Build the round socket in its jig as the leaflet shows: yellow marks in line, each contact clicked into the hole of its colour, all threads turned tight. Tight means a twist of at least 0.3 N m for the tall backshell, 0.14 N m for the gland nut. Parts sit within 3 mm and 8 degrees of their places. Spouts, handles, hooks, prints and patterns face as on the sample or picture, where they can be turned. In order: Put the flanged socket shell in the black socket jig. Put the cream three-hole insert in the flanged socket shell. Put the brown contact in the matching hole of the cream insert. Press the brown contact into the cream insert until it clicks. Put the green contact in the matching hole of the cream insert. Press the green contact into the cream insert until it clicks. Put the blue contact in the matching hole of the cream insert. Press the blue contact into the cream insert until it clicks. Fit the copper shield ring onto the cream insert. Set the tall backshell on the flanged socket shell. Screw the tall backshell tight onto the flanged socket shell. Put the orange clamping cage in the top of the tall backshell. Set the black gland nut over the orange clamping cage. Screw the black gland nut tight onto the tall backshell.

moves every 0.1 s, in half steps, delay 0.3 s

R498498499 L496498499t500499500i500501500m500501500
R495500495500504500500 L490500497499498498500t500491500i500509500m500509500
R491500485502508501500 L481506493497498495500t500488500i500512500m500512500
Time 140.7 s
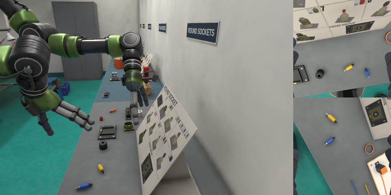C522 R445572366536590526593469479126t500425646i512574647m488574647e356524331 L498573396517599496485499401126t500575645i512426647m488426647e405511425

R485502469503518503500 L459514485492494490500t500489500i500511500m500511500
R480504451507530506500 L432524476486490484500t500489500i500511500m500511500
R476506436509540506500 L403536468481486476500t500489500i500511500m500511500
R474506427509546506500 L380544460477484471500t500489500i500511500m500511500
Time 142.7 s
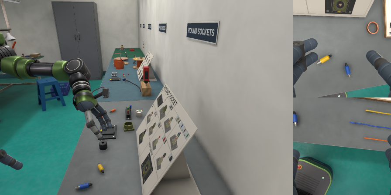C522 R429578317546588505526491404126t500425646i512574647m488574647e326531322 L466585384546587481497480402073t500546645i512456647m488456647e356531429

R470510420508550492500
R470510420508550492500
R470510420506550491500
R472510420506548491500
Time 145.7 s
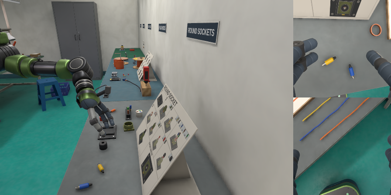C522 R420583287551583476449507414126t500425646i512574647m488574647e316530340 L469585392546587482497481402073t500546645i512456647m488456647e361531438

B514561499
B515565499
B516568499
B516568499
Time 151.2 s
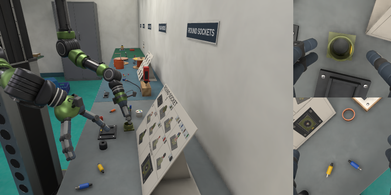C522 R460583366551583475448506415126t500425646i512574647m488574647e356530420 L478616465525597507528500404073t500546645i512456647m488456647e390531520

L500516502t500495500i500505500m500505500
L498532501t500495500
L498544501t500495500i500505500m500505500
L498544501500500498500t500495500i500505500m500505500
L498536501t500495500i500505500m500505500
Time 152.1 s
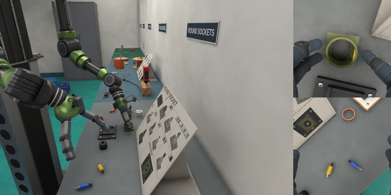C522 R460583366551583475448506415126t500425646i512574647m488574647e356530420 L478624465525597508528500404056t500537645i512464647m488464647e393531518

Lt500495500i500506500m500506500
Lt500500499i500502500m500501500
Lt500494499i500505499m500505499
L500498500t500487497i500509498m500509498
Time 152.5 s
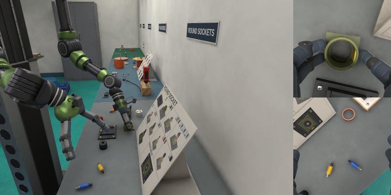C522 R459583366551583475448506415126t500425646i512574647m488574647e356530420 L478625465525596508528500404045t500532646i512470647m488470647e393531518

L500488500498502500500t500482495i500513496m500513496
L498478500498504500500
L490466498500514500500t500483495i500514496m500514496
L483462496500528500500t500484496i500514497
L477462494500540500500
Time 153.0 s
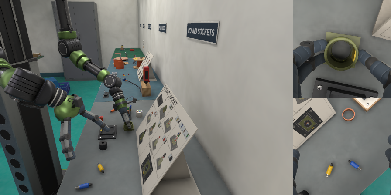C522 R460583366551583475448506415126t500425646i512574647m488574647e356530420 L478624465525597507528500404042t500530645i512471647m488470647e393531518

L473468493500546500500
L473472493500550500500
L471478493500550500500
L471480493500552500500
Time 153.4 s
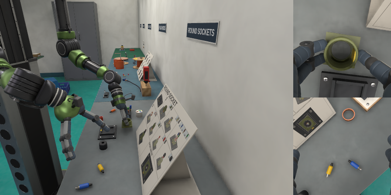C522 R459583366551583475448506415126t500425646i512574647m488574647e356530420 L475618464526597502510500401042t500529645i512471647m488470646e390531520

L471484491500550500500
L473484491498550500500
L471486491498550500500
L471488493500552500500
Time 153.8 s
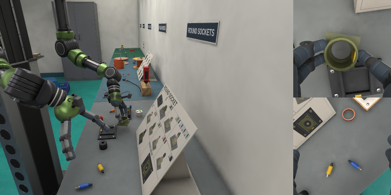C522 R460583366551583475448506415126t500425646i512574647m488574647e356530420 L471616463526596496485500401042t500529645i512471647m488470646e388531521

L471488491500552500500
L473490491500552502500
L473490491500552502500
L473492491500550502500
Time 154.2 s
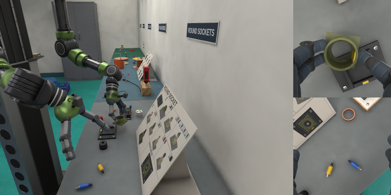C522 R459583366551583475448506415126t500425646i512574647m488574647e356530420 L466613461524596488455500411042t500529645i512471647m488470646e388531521

L473494493500550500500
L471496493500550500500
L471496493500552500500
L471498491500552500500
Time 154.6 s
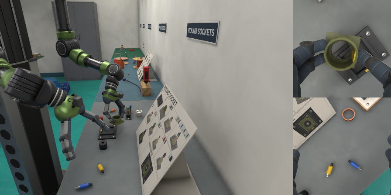C522 R460583366551583475448506415126t500425646i512574647m488574647e356530420 L462612459519596482432499426042t500529645i512471647m488470646e390531519

L473500491500552500500
L473502491500550500500
L473506491502550500500
L473514491502550500500
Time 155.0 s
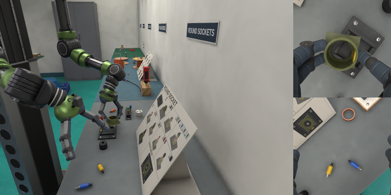C522 R459583366551583475448506415126t500425646i512574647m488574647e356530420 L458612458514596477416500446042t500529645i512471647m488470646e392531519

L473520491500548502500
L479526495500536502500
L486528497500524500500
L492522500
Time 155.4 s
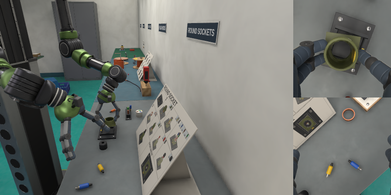C522 R459583366551583475448506415126t500425646i512574647m488574647e356530420 L454614456507597475403500474042t500529645i512471647m488470646e397531516

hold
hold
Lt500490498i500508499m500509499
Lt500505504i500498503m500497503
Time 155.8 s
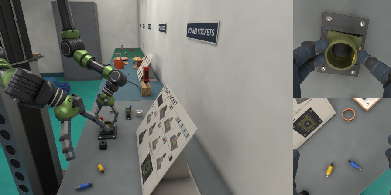C522 R460583366551583475448506415126t500425646i512574647m488574647e356530420 L452618455504596474401500484031t500524644i512477645m488475645e399531514

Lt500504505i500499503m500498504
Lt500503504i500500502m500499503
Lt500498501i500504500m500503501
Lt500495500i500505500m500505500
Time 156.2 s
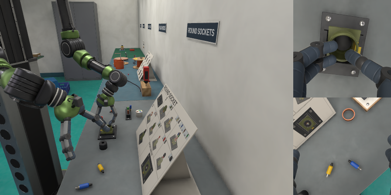C522 R459583366551583475448506415126t500425646i512574647m488574647e356530420 L452618455504597474401500484015t500515643i512484645m488483645e399531514

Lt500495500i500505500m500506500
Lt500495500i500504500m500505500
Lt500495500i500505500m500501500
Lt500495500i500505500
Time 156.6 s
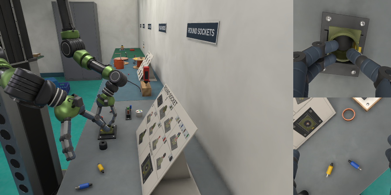C522 R459583366551583475448506415126t500425646i512574647m488574647e356530420 L452618455504597474401500484011t500514645i512487646m488485647e399531514

Lt500506500i500495500m500496500
L498492501t500516500i500485500m500487500
L498486500t500524500i500476500m500476499
L499482496t500527500i500473500m500472499
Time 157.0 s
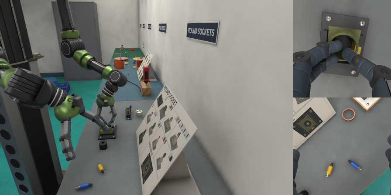C522 R459583366551583475448506415126t500425646i512574647m488574647e356530420 L452618455504597474401500484002t500508646i512492647m488487647e399531514

L498482493t500523500i500476500m500478500
L498486491
L498490491
Lm500499500
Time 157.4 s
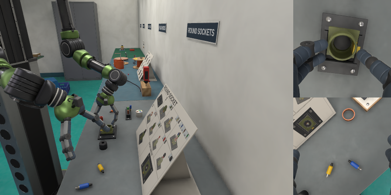C522 R459583366551583475448506415126t500425646i512574647m488574647e356530420 L452616455504597474401500484060t500538646i512463647m488460646e399531515

L499496496
hold
hold
hold
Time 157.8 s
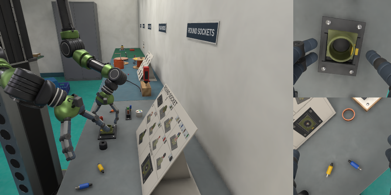C522 R459583366551583475448506415126t500425646i512574647m488574647e356530420 L452615454504597474401500484073t500545646i512456647m488456647e399531514

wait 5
L497500503
hold
hold
hold
Li500501500m500501500
L500506500t500496500i500505500m500505500
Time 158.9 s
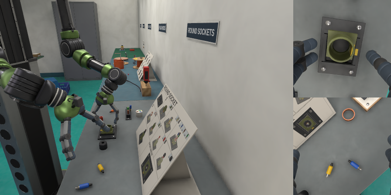C522 R459583366551583475448506415126t500425646i512574647m488574647e356530420 L452615454504597474401500484073t500545646i512456647m488456647e399531514

L500514500
L500528500t500496500i500505500m500505500
L500538500t500495500i500505500m500505500
L498538501t500495500i500505500m500505500
L498530501t500495500i500505500m500505500
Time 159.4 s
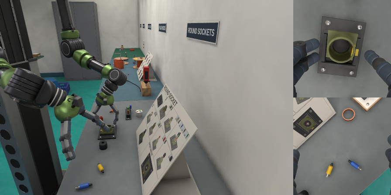C522 R459583366551583475448506415126t500425646i512574647m488574647e356530420 L452617454504596474401500484065t500542646i512460647m488460647e400531514

L498518501t500495500i500505500m500505500
Lt500495500i500505500m500505500
Lt500495500i500505500m500505500
Lt500494500i500505500m500505500
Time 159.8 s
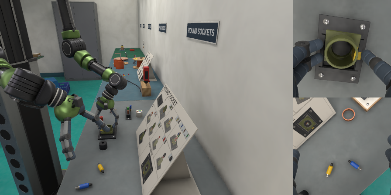C522 R460583366551583475448506415126t500425646i512574647m488574647e356530420 L452622454504597474401500484054t500536646i512465647m488465647e402531513

Lt500494500i500505500m500505500
Lt500499500i500501500m500501500
Lt500493498i500505499m500505499
Lt500487496i500510498m500510498
Lt500482494i500514496m500513496
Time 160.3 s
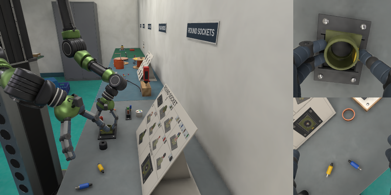C522 R459583366551583475448506415126t500425646i512574647m488574647e356530420 L452622454504597474401500484045t500531646i512470647m488470647e402530512

L500498502t500484495
L500492502502500500500t500484495i500515496m500515496
L500486502506500501500t500484496
L499480504518500502500i500514497m500514497
L499480504526500503500
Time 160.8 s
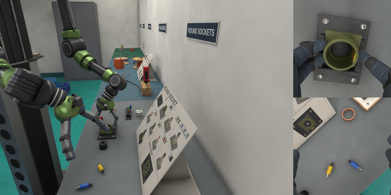C522 R459583366551583475448506415126t500425646i512574647m488574647e356530420 L452623454504597474401500484042t500529645i512470647m488470646e402530512

L499484504528498503500
L499490504524498502500
L499492504516500502500
hold
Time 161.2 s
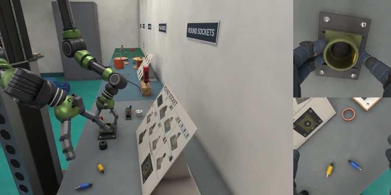C522 R459583366551583475448506415126t500425646i512574647m488574647e356530420 L452620454503598481401500484042t500529645i512470647m488470646e402530512

hold
L498498501
hold
hold
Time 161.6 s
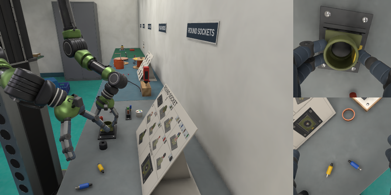C522 R460583366551583476448506415126t500425646i512574647m488574647e356530420 L452619455502600492401500484042t500529645i512470647m488470646e404530509

L498500500500498500500
L496504501
L496508501499496498500
L496510501
L496510501
L498510501
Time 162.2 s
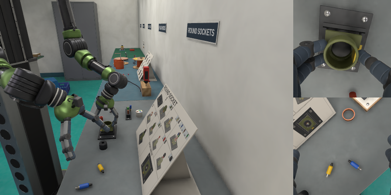C522 R459583366551583476448506415126t500425646i512574647m488574647e356530420 L452619455502600492401500483042t500529645i512470647m488470646e404530509

L498512501
L500512500
L498512500
L498510500
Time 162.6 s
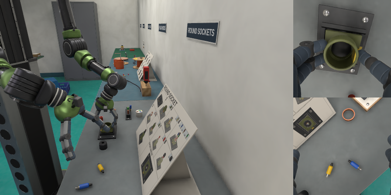C522 R459583366551583475448506415126t500425646i512574647m488574647e356530420 L451621455503600492402501482042t500529645i512470647m488470646e404530509

L498508501
hold
hold
hold
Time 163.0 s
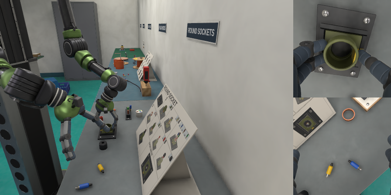C522 R460583366551583475448506415126t500425646i512574647m488574647e356530420 L451623455503600492402501482042t500529645i512470647m488470646e405530509

L498500501500498500500t500488498i500511498m500511498
L498500500500496500500t500496499i500504499m500504499
Lt500501500i500499500m500499500
L498500501t500502500i500498500m500498500
Lt500503500i500497500m500497500
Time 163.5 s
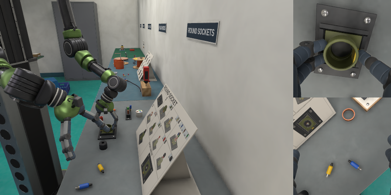C522 R459583366551583475448506415126t500425646i512574647m488574647e356530420 L451624455503600492402501482043t500530645i512470647m488470646e405530509

L500498502t500504500i500496500m500496500
L500490502t500509500i500491500m500491500
L500478502500500498500i500493500m500493500
L504462507502504492500
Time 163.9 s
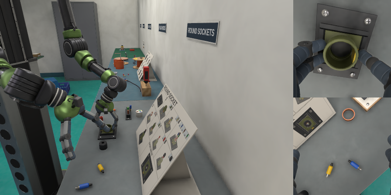C522 R459583366551583475448506415126t500425646i512574647m488574647e356530420 L451624455503600492402501480048t500532645i512467647m488467646e405530509

L510452517504510484500
L523450533505520479500
L534452544505528472500
L542460554505536472500
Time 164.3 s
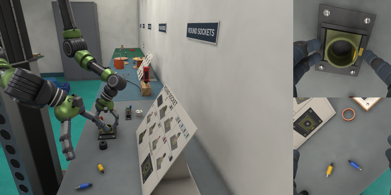C522 R460583366551583476448506415126t500425646i512574647m488574647e356530420 L452621455504600492402502481062t500540645i512461647m488461646e404530510

L549464560504540476500
L552470565503542480500
L555474568502544482500
L555480570503546486500
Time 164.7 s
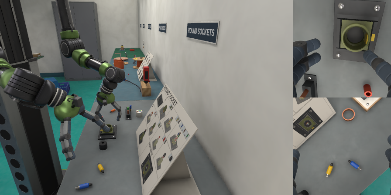C522 R459583366551583476448507415126t500425646i512574647m488574647e356530420 L457614461516598493401516494063t500541645i512460647m488460646e398531514

L556482570502546490500
L557486568503548495500
L557488568505548497500
L557492568506548501500
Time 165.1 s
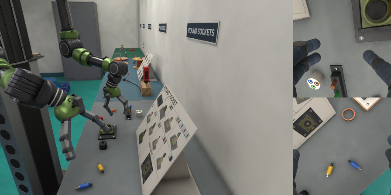C522 R460583366551583476448506415126t500425646i512574647m488574647e356530420 L467609472524596489406526521063t500541645i512460647m488460646e397531516

L557494568507546504500
L557500566511546507500
L556504564512546509500
L555510561516544510500
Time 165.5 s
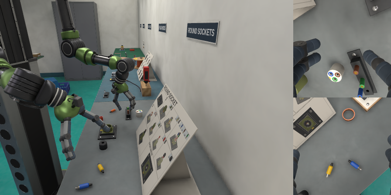C522 R459583366551583475448506415126t500425646i512574647m488574647e356530420 L475608482522596484414527542063t500541645i512460647m488460646e400531515

L551516558517542513500
L546526553521538514500
L540534545521534514500
L527536532518524511500
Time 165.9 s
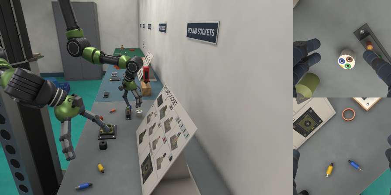C522 R460583366551583475448506415126t500425646i512574647m488574647e356530420 L485609493513598486428519567063t500541645i512460647m488460646e412529513

L516530518513514507500
L506520510
L501510504504502501500
hold
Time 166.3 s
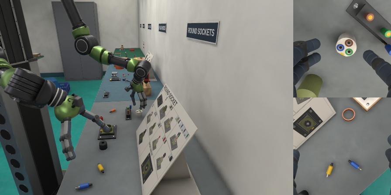C522 R460583366551583475448506415126t500425646i512574647m488574647e356530420 L491614500504600495440506580063t500541645i512460647m488460646e423525510

hold
L498498500
hold
L498502500t500495500i500505500m500505500
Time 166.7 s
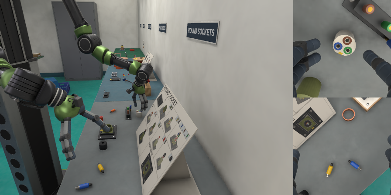C522 R459583366551583475448506415126t500425646i512574647m488574647e355530420 L492616501502600497441504581063t500541645i512460647m488460646e425525510

L498508501
L495520503t500495500i500505500m500505500
L495532505t500495500i500505500m500505500
L495536505t500495500i500505500m500505500
L495532503t500495500i500505500m500505500
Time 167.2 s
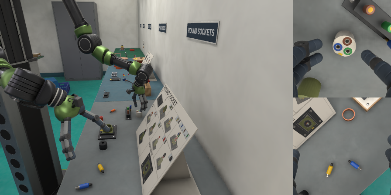C522 R460583366551583475448506415126t500425646i512574647m488574647e356530420 L492617501502600497441504581055t500536645i512464647m488464646e425525509

L498522501t500495500i500505500m500505500
L498512501t500495500i500505500m500505500
L498504501500500500500t500495500i500505500m500505500
Lt500501500i500505500m500505500
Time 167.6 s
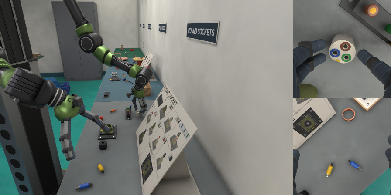C522 R460583366551583475448506415126t500425646i512574647m488574647e356530420 L491623501502600497441504581044t500531645i512470647m488470647e428523509

Lt500501500i500505500m500505500
Li500505500m500501500
Li500505500m500499500
Lt500496499i500503499m500503499
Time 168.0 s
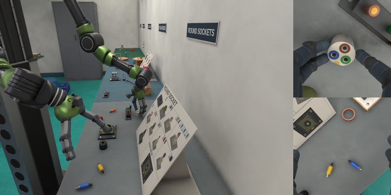C522 R459583366551583475448506415126t500425646i512574647m488574647e356530420 L491623501502600497441504581037t500529645i512474647m488474647e428523509

L498494501t500487496i500508497m500510497
L498484500t500479493i500514495m500516495
L497470497497492497500t500479493i500516494m500516495
L494458490491480494500t500486496i500512496m500512497
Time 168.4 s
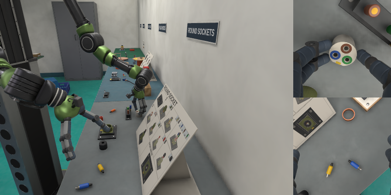C522 R460583366551583475448506415126t500425646i512574647m488574647e356530420 L491623501502600497441504581035t500528645i512477647m488476646e428523509

L491454485488466491500t500487497m500511497
L488458481488458489500t500485496i500513496m500513497
L487464476488454489500t500483495i500515496m500515496
L486472476490452489500t500480494i500516495m500516495
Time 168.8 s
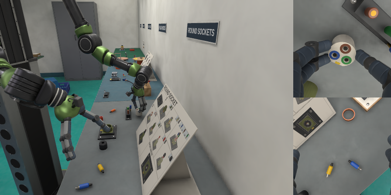C522 R460583366551583475448506415126t500425646i512574647m488574647e355530420 L491618500505600494434508575033t500527644i512477646m488477646e423525511

L486478474492450490500
L486480474494450490500
L484482473494450490500
L482484473496450493500
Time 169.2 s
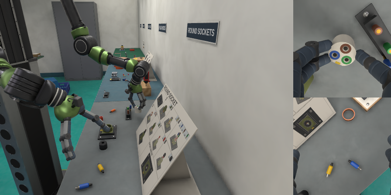C522 R459583366551583475448506415126t500425646i512574647m488574647e355530420 L489614497512599491420515558033t500527644i512477646m488477646e418527512

L480486472496448493500
L482486473498448493500
L482488473498448493500
L480488472500450494500
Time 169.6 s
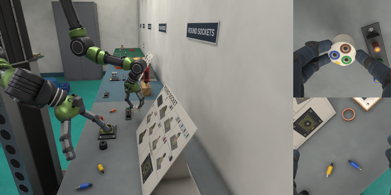C522 R460583366551583475448506415126t500425646i512574647m488574647e356530420 L487611492519598493408521533033t500527644i512477646m488477646e413529513

L480490472500450494500
L478490472499448496500
L478492472499448496500
L478490472499448496500
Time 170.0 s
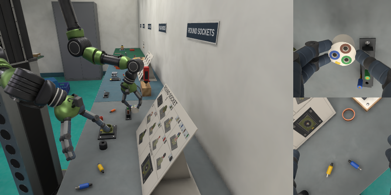C522 R459583366551583475448506415126t500425646i512574647m488574647e356530420 L485609488524597499403524506033t500527644i512477646m488477646e409529513

L476492471499448498500
L476492471499448498500
L476494471500448498500
L476494471500448500500
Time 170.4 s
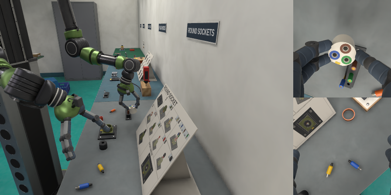C522 R459583366551583475448506415126t500425646i512574647m488574647e356530420 L481608483526596507407527475033t500527644i512477646m488477646e405530514

L476494471500450500500
L474494471498450500500
L474496471498450500500
L474496471498448501500
